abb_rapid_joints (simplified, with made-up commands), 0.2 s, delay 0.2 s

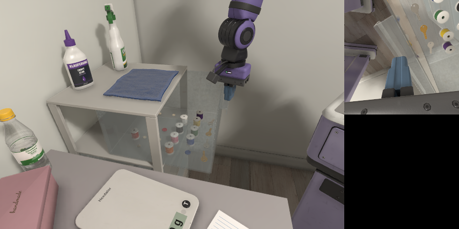R joints -27 46 16 123 -40 17 -29, 603 247 208, -1 0 -100, 96 29 -1, 0. Camera 258 738 525, 67 -50 -56, -62 -78 -5
MoveAbsJ [-27.3,45.5,15.7,122.6,-40.4,17.3,-29.4], v10, fine, tool0;
g_MoveTo 0.0;

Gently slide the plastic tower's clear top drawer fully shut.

MoveAbsJ [-24.5,50.0,19.5,112.7,-38.6,24.2,-33.4], v200, fine, tool0;
g_MoveTo 0.5;
